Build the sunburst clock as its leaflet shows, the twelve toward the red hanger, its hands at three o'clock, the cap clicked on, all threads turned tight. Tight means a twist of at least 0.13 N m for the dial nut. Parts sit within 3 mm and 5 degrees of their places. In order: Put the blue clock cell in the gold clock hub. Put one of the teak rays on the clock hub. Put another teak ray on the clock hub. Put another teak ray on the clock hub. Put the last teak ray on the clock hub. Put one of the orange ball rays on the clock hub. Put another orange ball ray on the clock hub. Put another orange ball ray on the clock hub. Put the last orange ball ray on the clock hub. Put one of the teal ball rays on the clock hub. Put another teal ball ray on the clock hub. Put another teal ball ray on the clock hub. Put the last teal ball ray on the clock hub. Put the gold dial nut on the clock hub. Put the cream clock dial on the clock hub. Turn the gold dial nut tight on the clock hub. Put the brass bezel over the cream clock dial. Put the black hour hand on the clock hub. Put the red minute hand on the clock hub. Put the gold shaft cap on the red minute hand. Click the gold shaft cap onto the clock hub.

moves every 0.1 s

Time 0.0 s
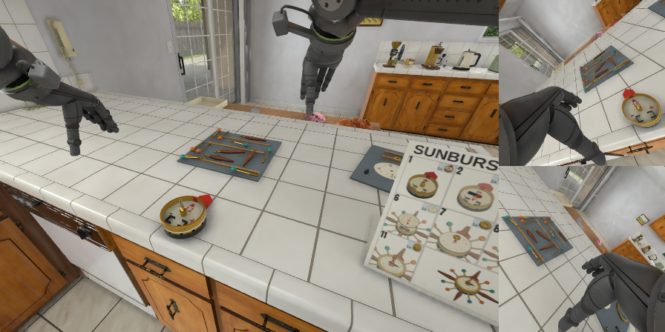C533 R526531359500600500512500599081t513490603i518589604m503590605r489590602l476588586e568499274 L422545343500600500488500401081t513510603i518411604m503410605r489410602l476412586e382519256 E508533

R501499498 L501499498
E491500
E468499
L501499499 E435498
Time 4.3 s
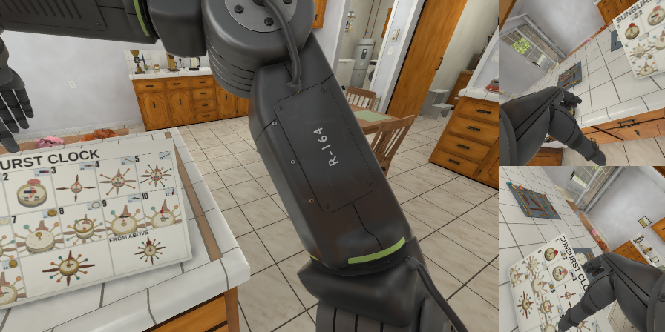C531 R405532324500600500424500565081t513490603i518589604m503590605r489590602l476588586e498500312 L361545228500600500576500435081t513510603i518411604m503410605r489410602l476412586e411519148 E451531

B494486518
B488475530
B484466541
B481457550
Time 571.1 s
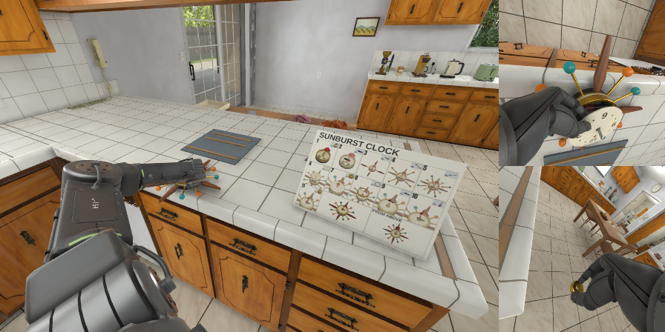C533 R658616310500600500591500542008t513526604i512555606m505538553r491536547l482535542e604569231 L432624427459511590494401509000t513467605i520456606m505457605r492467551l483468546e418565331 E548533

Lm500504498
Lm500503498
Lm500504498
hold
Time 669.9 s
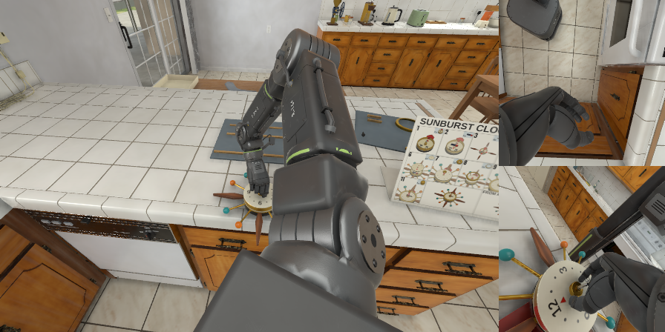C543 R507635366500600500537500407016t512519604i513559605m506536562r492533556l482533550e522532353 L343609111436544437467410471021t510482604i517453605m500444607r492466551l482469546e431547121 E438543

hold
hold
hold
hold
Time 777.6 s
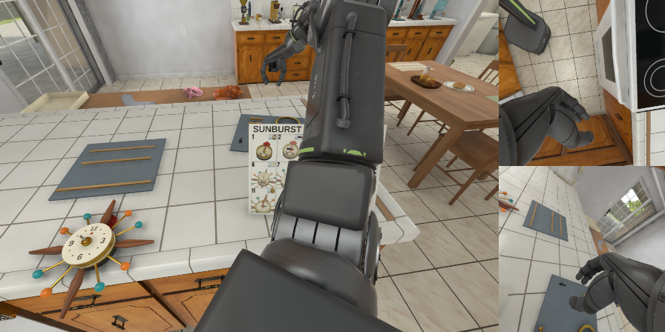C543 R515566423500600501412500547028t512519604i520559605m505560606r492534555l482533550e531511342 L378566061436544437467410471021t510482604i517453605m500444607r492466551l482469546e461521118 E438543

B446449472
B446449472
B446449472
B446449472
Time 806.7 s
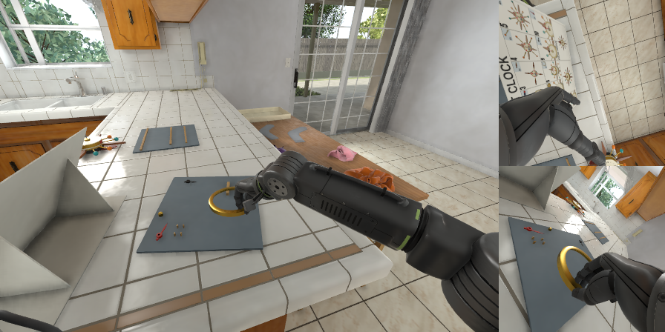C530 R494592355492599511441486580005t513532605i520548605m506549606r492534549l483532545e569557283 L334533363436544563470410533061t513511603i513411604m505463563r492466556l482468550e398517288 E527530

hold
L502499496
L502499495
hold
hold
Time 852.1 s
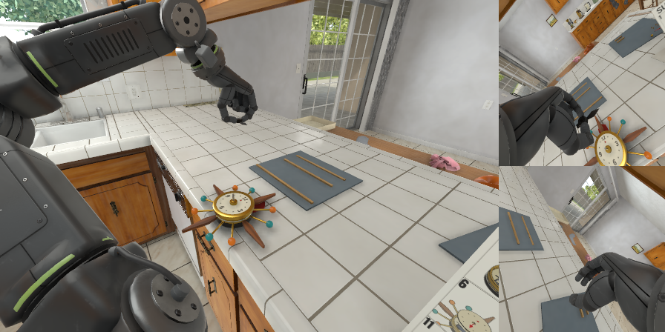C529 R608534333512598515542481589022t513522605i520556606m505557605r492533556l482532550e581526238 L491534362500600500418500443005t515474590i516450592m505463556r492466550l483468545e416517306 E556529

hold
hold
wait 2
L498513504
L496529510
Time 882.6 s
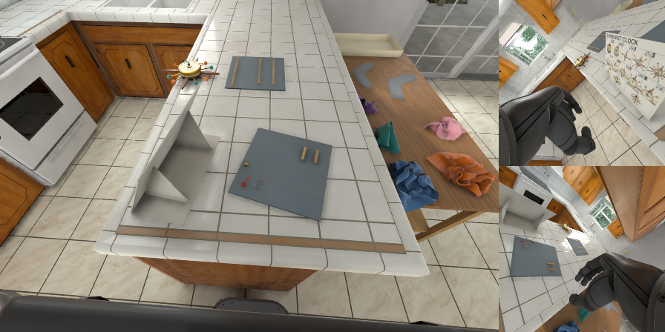C553 R613553298495598520456480587022t513522605i520556606m505557605r492533556l482532550e622552208 L367580316500600501492501400015t514480590i514441592m505463562r492467555l482467550e375527222 E504553

hold
hold
hold
hold
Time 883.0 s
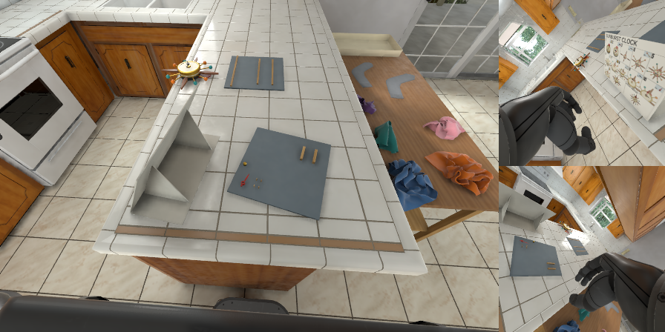C554 R613553298495598519456481588022t513522605i520556606m505557605r492533556l482532550e623552206 L367581317500600500492500400015t514480590i514441592m505463562r492467555l482467550e376527220 E504553

hold
hold
hold
hold
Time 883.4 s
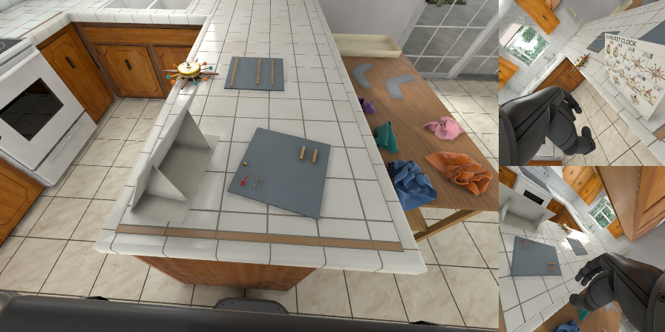C553 R613553298495598520456480587022t513522605i520556606m505557605r492533556l482532550e622552208 L367580317500600501492501400015t514480590i514441592m505463562r492467555l482467550e375527222 E504553

hold
hold
hold
hold
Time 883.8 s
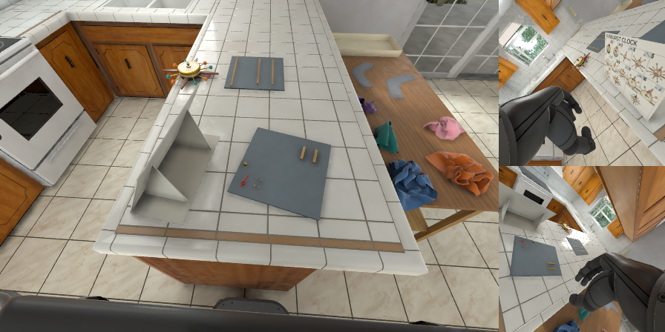C553 R613553298495598519456481588022t513522605i520556606m505557605r492533556l482532550e623552207 L367580317500600500492500400015t514480590i514441592m505463562r492467555l482467550e376527221 E504553

hold
Rt500499500i500502500m500499500
Rt499492501i499510501m500493495
Rt499481501i497521501m499484481
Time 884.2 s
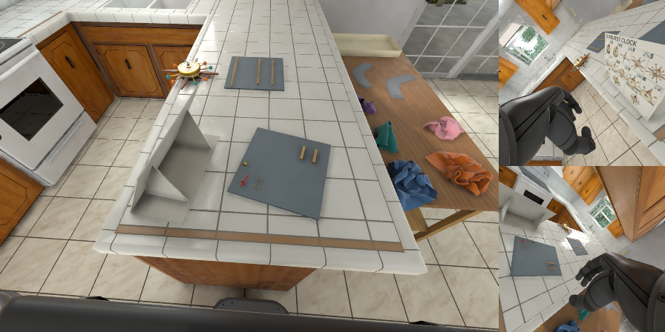C553 R613553298495598519456481588026t512518605i519562606m505553603r492533556l482532550e622552207 L367580317500600501492501400015t514480590i514441592m505463562r492467555l482467550e375527221 E504553

Rt500473499i494528499m500482468
Rt501474497i495523497m501489466
Ri496513497m501495476
Rt500492498m500498490
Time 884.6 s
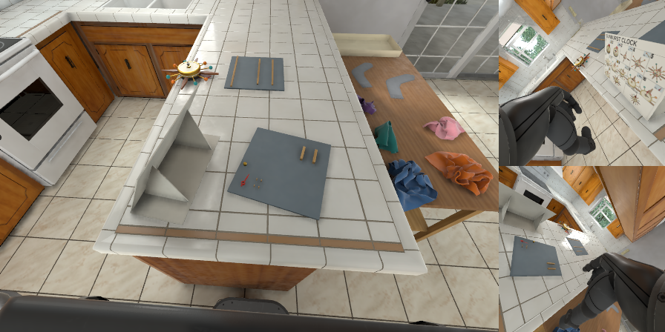C553 R613553298495598519456481588057t513492604i514586605m505538567r492533556l482532550e622552207 L367580317500600501492501400015t514480590i514441592m505463562r492467555l482467550e375527221 E504553

Rm500499495
Rt500499500
hold
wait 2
R490508504500499500500t500509500i499495501e500495498
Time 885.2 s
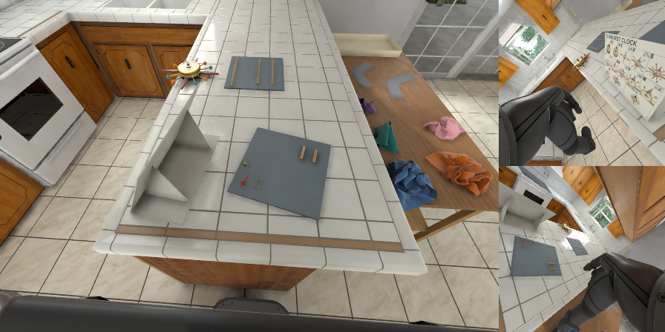C553 R613553298495598519456481588061t513489603i513588604m505537562r492533556l482532550e622552207 L367580317500600501492501400015t514480590i514441592m505463562r492467555l482467550e375527221 E504553

R478518510499497500500t500513496i499490498e499492498
R464530517498495500500t500516489i500489495
R454538521498493499500t500514487i500488488
R447543524498492499500t500512490i500489488
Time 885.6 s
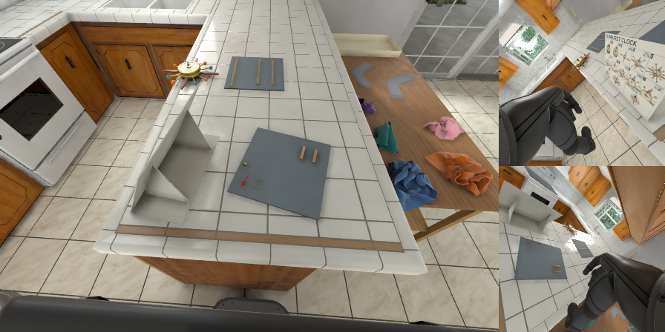C553 R602563304495598517451483585034t513508593i513573597m505537562r492533556l482532550e623550208 L367580317500600501492501400015t514480590i514441592m505463562r492467555l482467550e375527221 E504553

R444546526498492500500t501511496i501490492
R443547526498492500500t501510499i501490497
R442547526498492500500t501504500
R442547525498492499500t500502500i500495500
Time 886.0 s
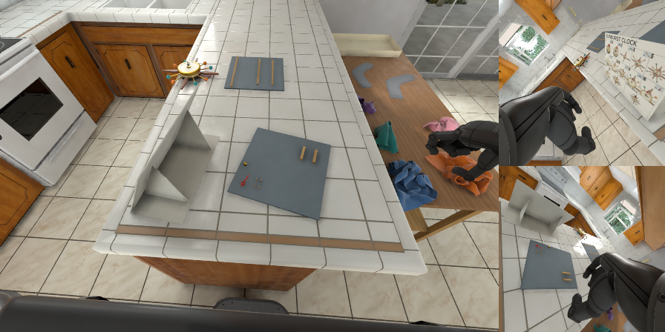C553 R583579312495599513443486581019t514518591i514562592m505537562r492533556l482532550e626549218 L367580317500600501492501400015t514480590i514441592m505463562r492467555l482467550e375527221 E504553

R442547526498492499500i501496500
R442547526498492499500i500498500
R442547526499492499500t500501500
R441547525499492499500t500500499i500498499
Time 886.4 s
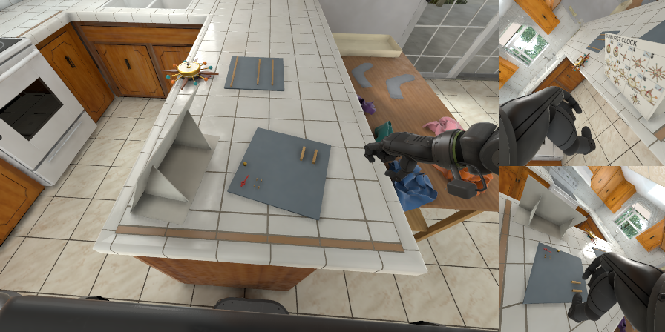C553 R564594321495599510436489576017t514518591i514559592m505537562r492533556l482532550e628551238 L367580317500600500492500400015t514480590i514441592m505463562r492467555l482467550e375527221 E504553

R441547525499492499500t501504498i501494498m500500498r500501498l500501499
R441547525498492499500t500501500i500499500m500500499r499500500l501500500e484525571
R442546526499492499500i500501501m500500501e477526570
R442546526499492499500m500500501r500500501l500500501e471527567
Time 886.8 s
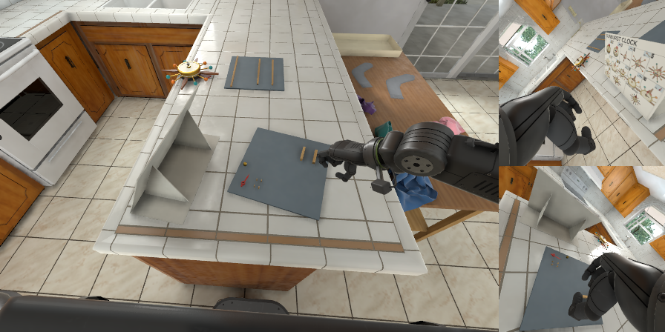C553 R545610329496600507429492570015t514520590i514557592m505537562r491533555l482533550e623559261 L367580317500600500492500400015t514480590i514441592m505463562r492467555l482467550e375527221 E504553

R442547526499492499500i500502500e466529563
R442547526499492499500
R442547526499492499500
R443547526499492498500
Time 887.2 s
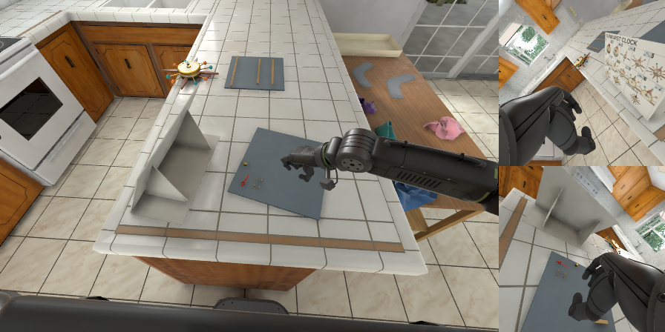C553 R526625337496600503423495563016t514520591i514559591m505537562r492534556l482533550e611568280 L367580316500600500492500400015t514480590i514441592m505463562r492467555l482467550e376527220 E504553

R443547526499492498500
R443547526499492498500
R443547526499492498500
R443546526500492499500e435522533
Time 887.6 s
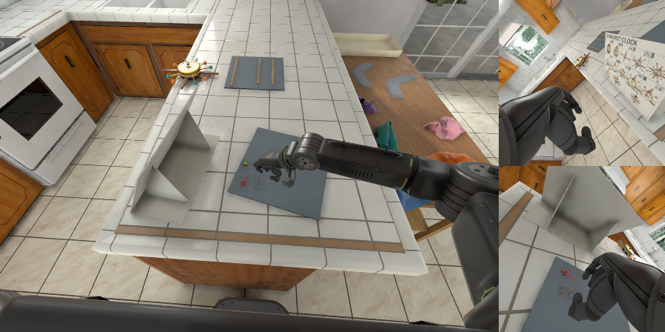C553 R508641345498600500417499556016t514520591i514559591m505537562r492534556l482533550e593578294 L367580316500600500492500400015t514480590i514441592m505463562r492467555l482467550e376527220 E504553

R445544524500493499500
R454537521500494499500
R464528516500495499500
R478517510501497499500
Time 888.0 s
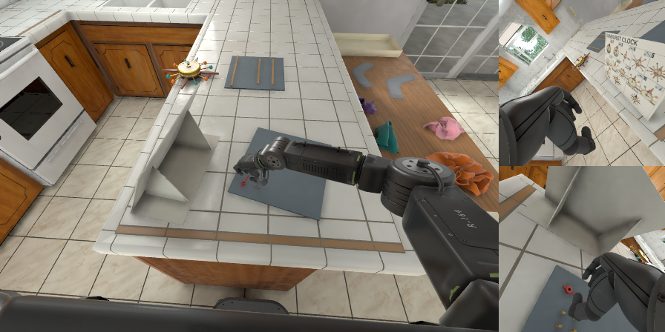C553 R493653351500600499413500550016t514520591i514559591m505537562r492534556l482533550e574584301 L367580316500600500492500400015t514480590i514441592m505463562r492467555l482467550e376527220 E504553

R490508505
hold
hold
hold
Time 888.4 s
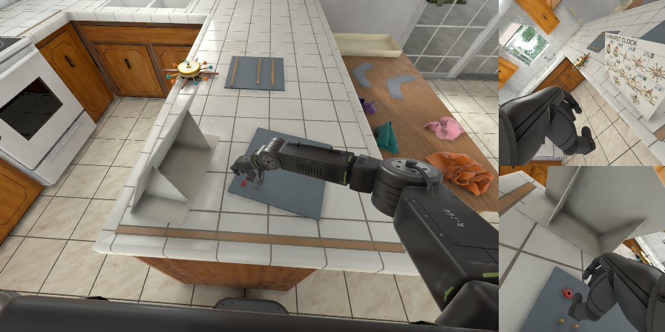C553 R491654353500600500413500549016t514520591i514559591m505537562r492534556l482533550e569585302 L367580316500600501492501400015t514480590i514441592m505463562r492467555l482467550e376527220 E504553

hold
hold
hold
hold
R502499498
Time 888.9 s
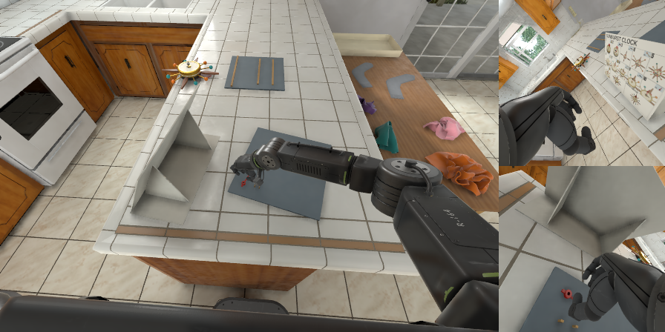C553 R491654353500600500413500549016t514520591i514559591m505537562r492534556l482533550e570585302 L367580316500600500492500400015t514480590i514441592m505463562r492467555l482467550e376527220 E504553

hold
hold
hold
R501508501
R501517504500499500500
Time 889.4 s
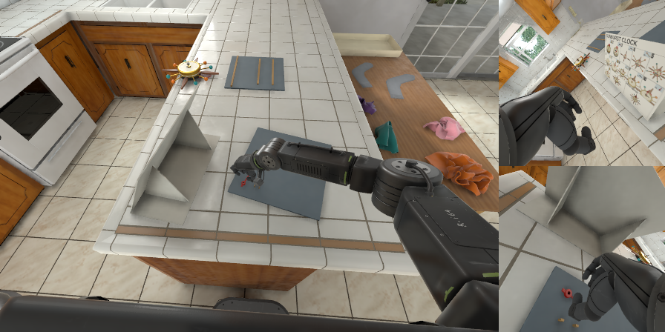C553 R492654353500600500413500549016t514520591i514559591m505537562r492534556l482533550e569585302 L367580316500600500492500400015t514480590i514441592m505463562r492467555l482467550e376527220 E504553

R500524505500498500500
R500527504
R501525502
R501521500
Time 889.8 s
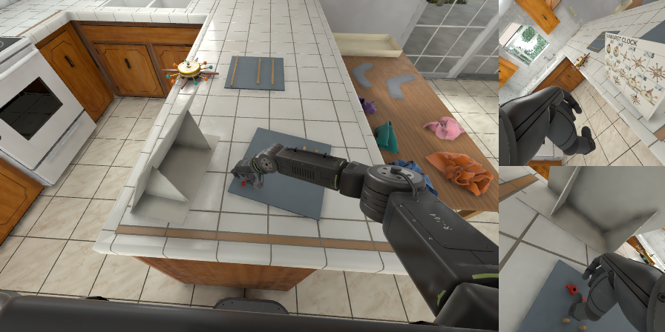C553 R491663354500600499412500548016t514520591i514559591m505537562r492534556l482533550e565589300 L367580316500600500492500400015t514480590i514441592m505463562r492467555l482467550e376527220 E504553

R501513500
R501507499
hold
hold
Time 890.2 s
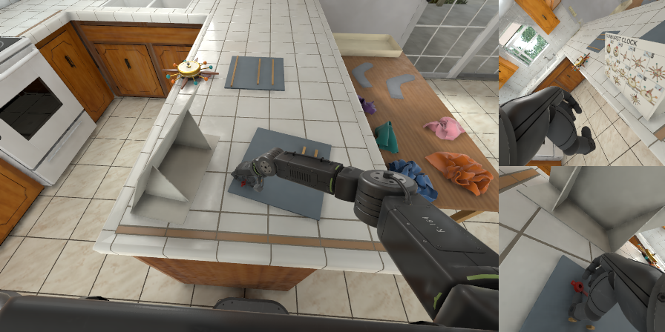C553 R491667355500600500412500548016t514520591i514559591m505537562r492534556l482533550e563591300 L367580316500600500492500400015t514480590i514441592m505463562r492467555l482467550e376527220 E504553

hold
R501500499
R501501499
R501502499t501501500
R501503499
R501504498
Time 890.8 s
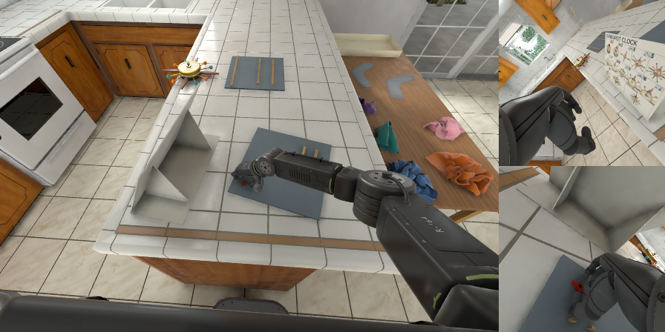C553 R491667355501600500412501548015t515521591i514559591m505537562r492534556l482533550e562592300 L367580316500600501492501400015t514480590i514441592m505463562r492467555l482467550e376527220 E504553

R501504498
Rt499499500
R502501499t499498500
R502501499
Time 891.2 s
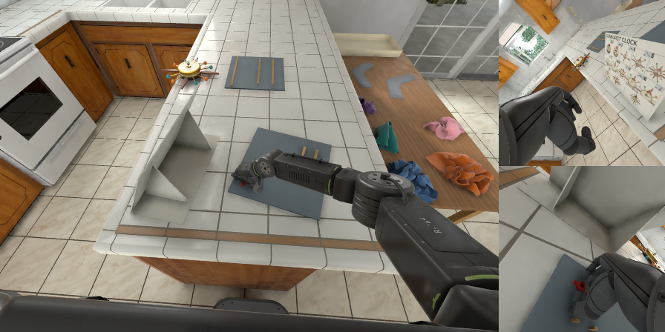C553 R491668355500600500412500548014t515522590i514559591m505537562r492534556l482533550e562592299 L367580316500600500492500400015t514480590i514441592m505463562r492467555l482467550e376527220 E504553

R501499499
Rt498497500
Ri499500501
hold
hold
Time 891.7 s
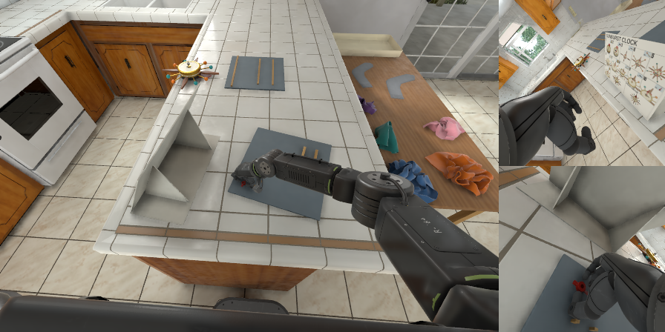C553 R491668355500600500412500548014t515521590i514558591m505537562r492534556l482533550e562592299 L367580316500600500492500400015t514480590i514441592m505463562r492467555l482467550e376527220 E504553

Rt498497501
Ri500500501
Rt499502501i500495501
Rt500503500
R503500498i501495500
Rt501503500i501494500
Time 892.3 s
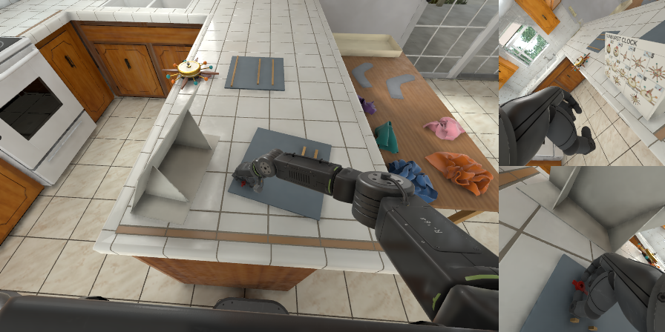C553 R491668355500600500412500548010t514523590i515554592m505537562r492534556l482533550e562592300 L367580316500600500492500400015t514480590i514441592m505463562r492467555l482467550e376527220 E504553

Rt500503500i501494500
hold
Rt500503500
Rt500500499i500497498l500500499
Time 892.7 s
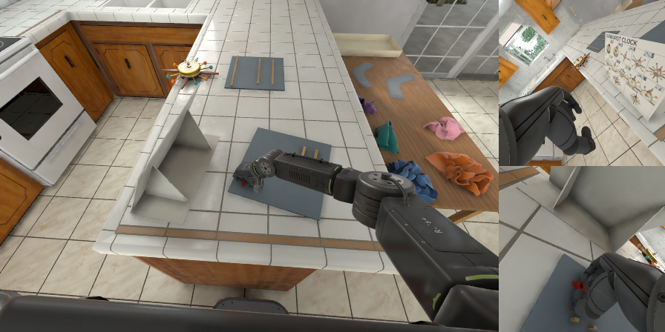C553 R491668355500600500412500548006t514525591i515551592m505537562r492534556l482533550e562592299 L367580316500600500492500400015t514480590i514441592m505463562r492467555l482467550e376527220 E504553

Rt501503498i501495497m500500498r500500498l500500498
Rt501506497i502492496m500500497l501500498
Ri501494497r500500497l501500498
Rt501507497i501493497m500500497l501501498
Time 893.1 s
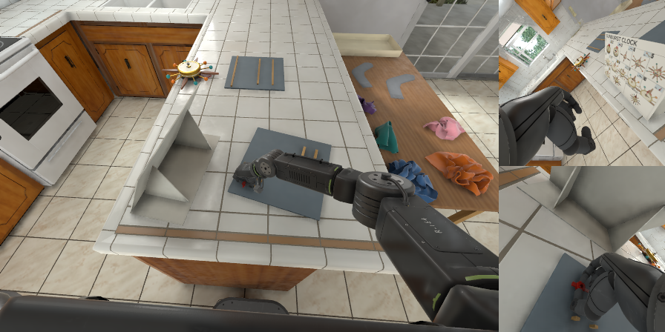C553 R491668355500600500412500548005t515526590i516549591m505537559r492534553l482533548e562592299 L367580316500600500492500400015t514480590i514441592m505463562r492467555l482467550e376527220 E504553

Rr500500498
Rt501507497m500500497r500500498l500500498
Rr500500498l500500498
hold
Rm500500498r500500498l501498500
Rl501499500
Rl501499500
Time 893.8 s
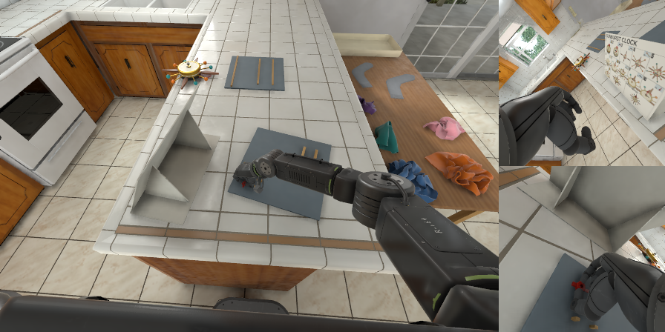C553 R491668355500600500412500548005t515526590i516549591m505537555r492534550l483532546e562592299 L367580316500600500492500400015t514480590i514441592m505463562r492467555l482467550e376527220 E504553

hold
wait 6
R501487499 L511497510500499500500t500499500i500501499
R502473499 L521495522
R508455499500503500500 L534493538500497500500i500501500
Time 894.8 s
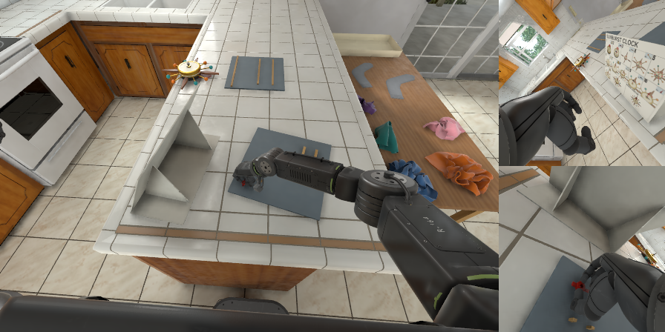C553 R491666355500600500412500548005t515526590i516549591m505537555r492534550l483532545e564591300 L369580318500600500492500400015t514480590i514442592m505463562r492467555l482467550e376527223 E504553

R517444499500507500500 L544491550500497500500
R529437498500512500500 L552490556501496500500
R541437496500516501500 L557491557501496500500
R554448495500518501500e555472488 L557492552501495500500e493592577
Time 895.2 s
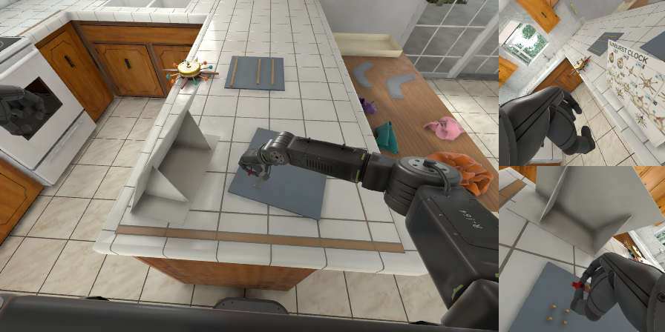C553 R497649354500600500417500555005t515526590i516549591m505537555r492534550l483532545e578582300 L382578334500600499495499400014t514479590i514442592m505463562r492467555l482467550e371534240 E504553

R564462494500519500500 L556494546501494499500e507601584
R572478494499519500500 L560493542502494499500e518571580
R578491493499519500500 L568494540501495500500e523527572
R580505493499519500500 L576494537501496502500e525496565
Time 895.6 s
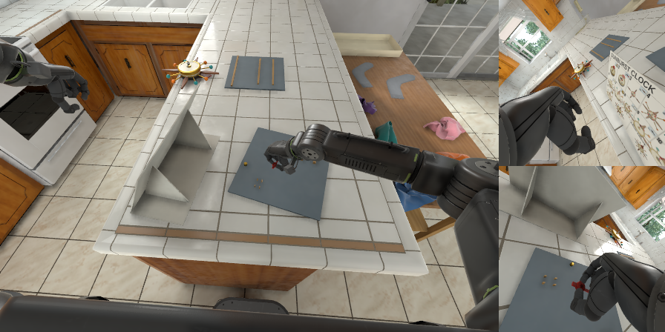C553 R517637353500600501430499571005t515526590i516549591m505537555r492534550l483532545e596575293 L400576350502600499501499400014t514479590i514442592m505463562r492467555l482467550e374559264 E504553

R578517493499519500500 L578495534501496502500e527481560
R565523494500517500500 L577497531501496501500e530476556
R549526495500514500500e515503482 L575501530501496501500e535474554
R530520496e508507487 L573510527501496500500e538473550
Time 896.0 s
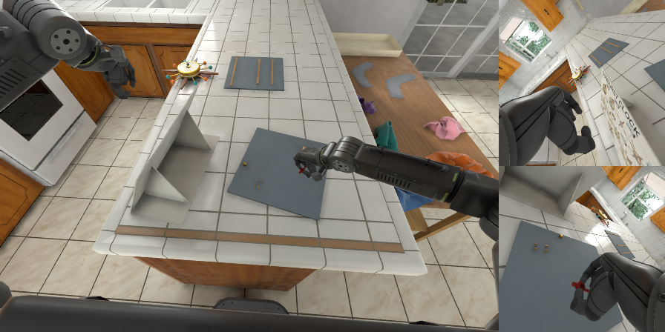C553 R542644352499600500448499585005t515526590i516549591m505537555r492534550l483532545e605576283 L427576363500600499507499400014t514479590i514442592m505463562r492467555l482467550e382553284 E504553

L570521524501496500500e540473545
L564535518501495500500e539474538
L558548511501495500500e538481533
L550559505501495500500e535499529
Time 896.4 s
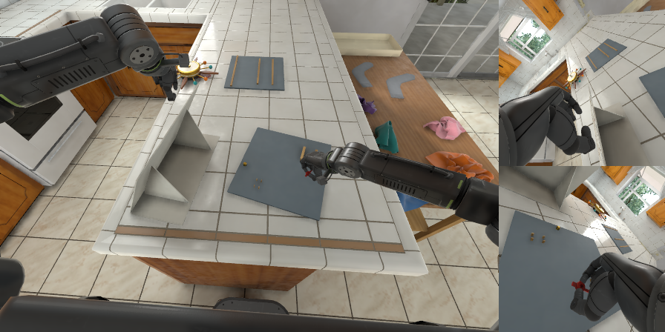C553 R546646351500600500450500587005t515526590i516549591m505537555r492534550l483532545e607577280 L449585371500600500512500401014t514479590i514442592m505463562r492467555l482467550e395544297 E504553

L545566502501496500500e533514526
L542570500500496499500e534526525
L542571499500496499500e538531524
L542571498500496499500e541536522
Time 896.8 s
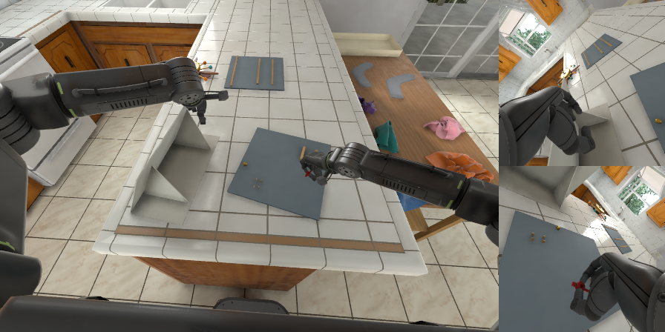C553 R546646352500600500450500587005t515526590i516549591m505537555r492534550l483532545e607577280 L464606372499600500517500401014t514479590i514442592m505463562r492467555l482467550e406550306 E504553

L542571498500496499500e543537519
R500499499 L542571498500496499500e545540515
L541572497500496499500e549542512
L540572497500496500500e553545508
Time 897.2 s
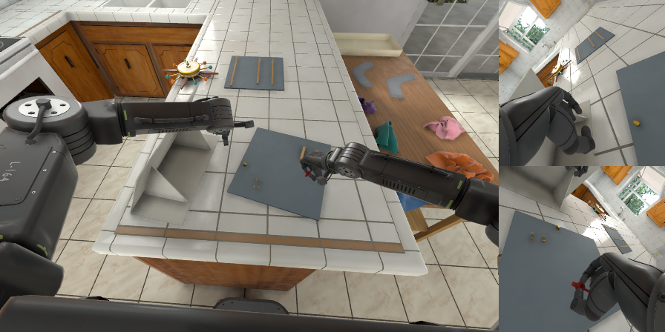C553 R546646351500600500450500587005t515526590i516549591m505537555r492534550l483532545e607577280 L477629373500600500522500402014t514479590i514442592m505463562r492467555l482467550e420562311 E504553

L540570498500496500500e554547502
L534561497
L528550497500497499500
L517533497
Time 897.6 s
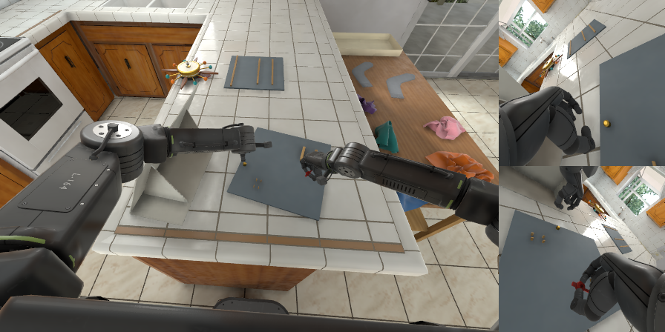C553 R546646351500600500450500587005t515526590i516549591m505537555r492534550l483532545e607577280 L489649373499600499525500403014t514479590i514442592m505463562r492467555l482467550e436575312 E504553

hold
hold
hold
hold
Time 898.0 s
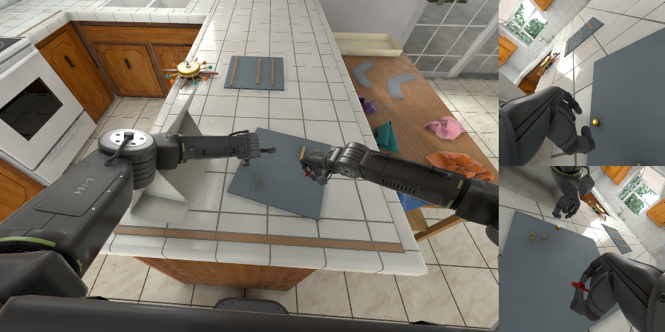C553 R546646351500600500450500587005t515526590i516549591m505537555r492534550l483532545e607577280 L492654373500600500526500404014t514479590i514442592m505463562r492467555l482467550e439578311 E504553

hold
hold
L499500498
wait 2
R497499498 L497500499
L497500499
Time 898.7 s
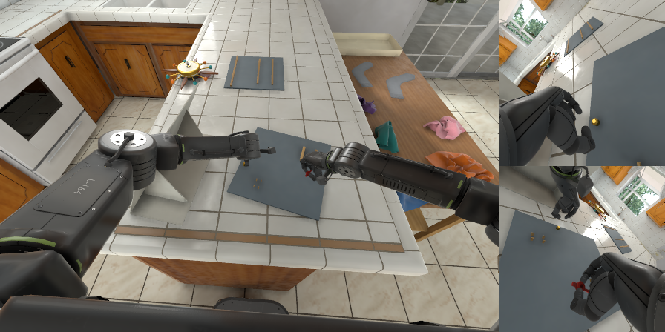C553 R546646351500600500450500587005t515526590i516549591m505537555r492534550l483532545e607577280 L492654373500600500526500404014t514479590i514442592m505463562r492467555l482467550e439578311 E504553

hold
L498500498
R499499499
hold
hold
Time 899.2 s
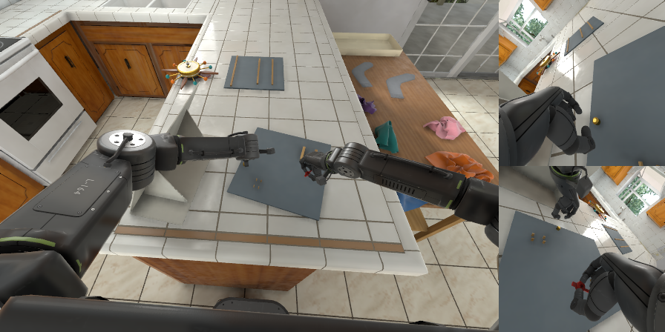C553 R545646351500600500450500587005t515526590i516549591m505537555r492534550l483532545e607577280 L491654373500600499526499404014t514479590i514442592m505463562r492467555l482467550e439579311 E504553

L499508503
L498517506
L498524508501500500500
L497526507
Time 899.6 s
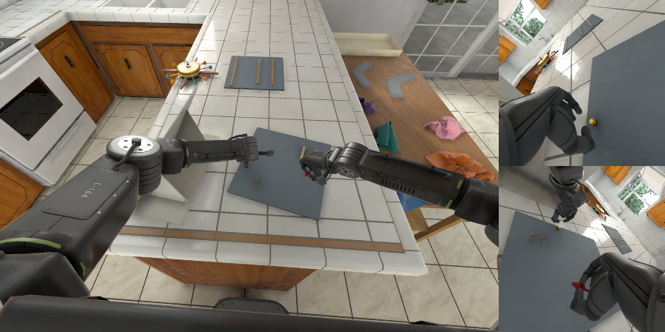C553 R545646351500600500450500587005t515526590i516549591m505537555r492534550l483532545e607577280 L491660375500600499526499404014t514479590i514442592m505463562r492467555l482467550e442581310 E504553

L498524504
L499521502
L499513500
hold
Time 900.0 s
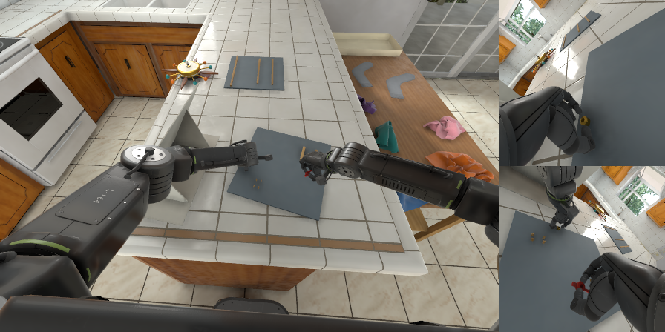C553 R545646351500600500450500587005t515526590i516549591m505537555r492534550l483532545e607577280 L491666376500600500526500404014t514479590i514442592m505463562r492467555l482467550e446586308 E504553

hold
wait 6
L499499499
L499500499
L499502499
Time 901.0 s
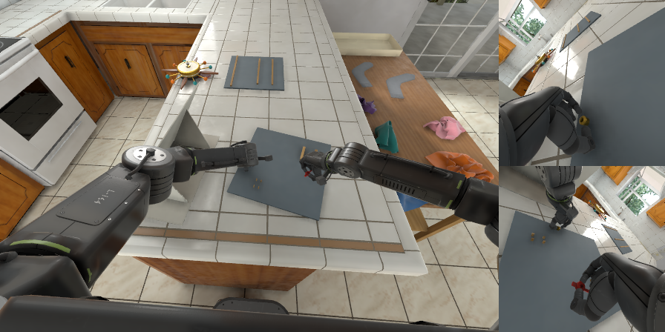C553 R545646351500600500450500587005t515526590i516549591m505537555r492534550l483532545e607577280 L491667376500600500526500404014t514479590i514442592m505463562r492467555l482467550e447586308 E504553

L499503499
hold
L499502499
L499502498
